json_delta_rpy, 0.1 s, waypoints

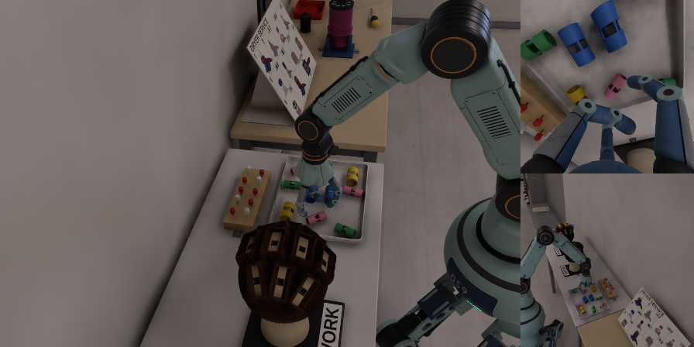R 266 -331 19, 0 0 -100, 7 100 0, 58, tips 0 29 101, 36 20 146, -36 21 146. Base. Camera 738 389 867, -31 -69 -65, -89 46 -5

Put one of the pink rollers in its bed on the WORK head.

{"arm": {"position": {"x": -0.7, "y": -0.2, "z": -21.7}, "rotation": {"roll": -0.2, "pitch": -0.1, "yaw": 0.5}, "thumb": {"thumb_x": 0.0, "thumb_y": -0.1, "thumb_z": 0.0}, "index": {"index_x": 0.1, "index_y": 0.0, "index_z": -0.1}, "middle": {"middle_x": -0.6, "middle_y": 0.8, "middle_z": 0.7}}, "base": {"forward": 0.7, "left": -0.2, "turn_left": 0.0}}
